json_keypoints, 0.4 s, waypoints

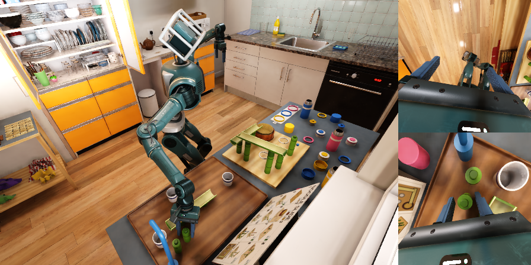R 34 -797 67, -7 -36 -93, -98 21 -1, 47. L 302 359 388, 1 0 -100, 34 -94 1, 110. Base. Camera 131 -1189 896, -2 79 -62, 100 -3 -6
{"right": {"points": [42.3, -753.1, 178.3, 67.0, -803.4, 67.1, 1.5, -789.6, 66.4]}, "left": {"points": [301.2, 359.6, 508.2, 324.2, 298.0, 388.6, 279.8, 420.2, 387.9]}, "base": [0.0, 0.0, 0.000]}

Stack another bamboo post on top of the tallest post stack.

{"right": {"points": [42.3, -752.4, 160.9, 67.2, -802.9, 49.7, 1.6, -789.1, 49.0]}, "left": {"points": [301.3, 359.4, 507.8, 324.2, 297.8, 388.2, 279.9, 420.0, 387.5]}, "base": [0.1, 0.1, 0.000]}
